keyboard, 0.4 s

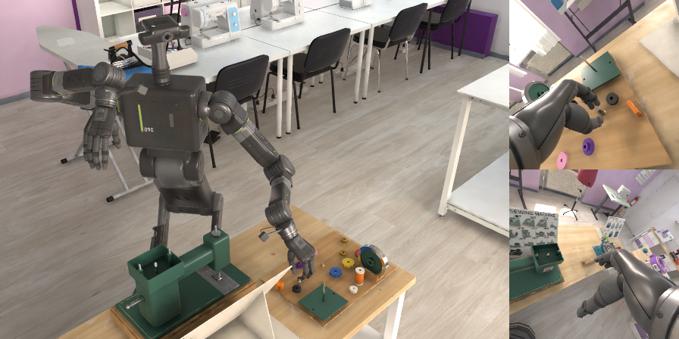R -415 746 1298, 0 100 0, -16 0 -99, 96, tips 15 -12 123, 21 106 124, 4 106 125, -13 107 122, -28 104 102. L 141 1234 1336, 0 100 0, -77 0 64, 22, tips 15 -29 125, 23 -65 126, 6 -65 126, -10 -40 66, -22 -39 60. Base. Camera 1280, 0 52 85, 100 1 0

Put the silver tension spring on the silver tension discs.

L> f14 x1
